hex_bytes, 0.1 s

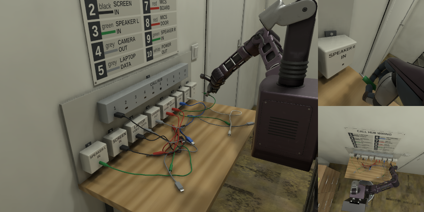R 249 499 1280, -33 93 16, 35 -4 94, 1, tips 15 29 90, 16 47 91, 5 38 52, -9 36 46, -19 35 42. Base. Camera 1422, -2 40 92, 100 5 0

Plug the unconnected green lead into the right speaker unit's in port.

85480F8477FE78F847FFF800800800800800800800800800800800800800800800800800800
